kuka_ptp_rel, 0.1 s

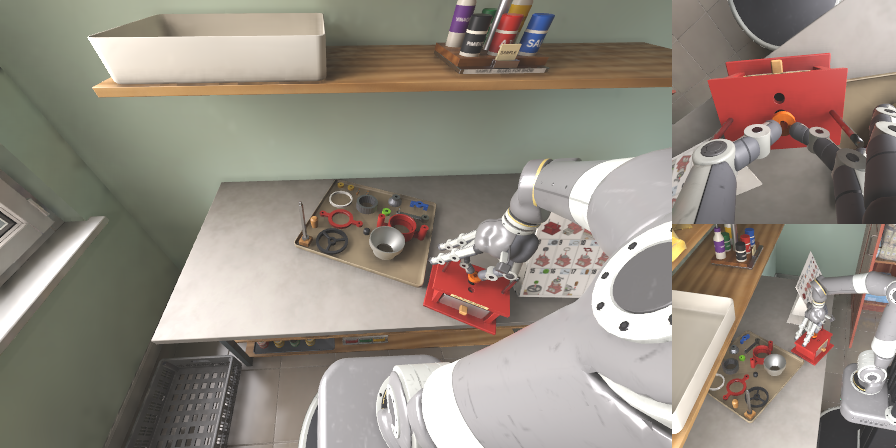R joints -1 -8 -38 127 -25 70 -108, 336 -226 968, 1 1 -100, 58 81 1, 8, tips 0 -15 175, 30 106 171, 0 17 178, -30 102 174. Torso joints 635. Base. Camera 19 153 1504, 68 -3 -73, -4 -100 0

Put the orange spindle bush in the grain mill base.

PTP_REL {A1 0.02, A2 -0.19, A3 0.06, A4 0.09, A5 -0.15, A6 0.09, A7 0.08}
GRIP(0.0)
